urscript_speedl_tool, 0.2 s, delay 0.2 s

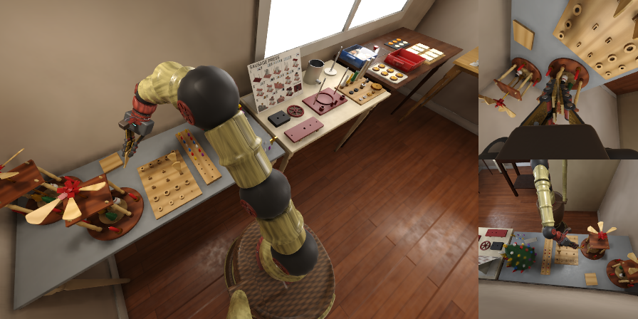R -460 603 424, -51 77 -38, 85 39 -37, 3. Base. Camera 1590, 0 84 54, 100 0 0

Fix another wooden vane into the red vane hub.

speedl(in_tool([-0.070, -0.086, 0.004, 0.28, -0.82, -0.80]), a=5)
rq_move(255)
set_base([0.000, 0.000, 0.00])
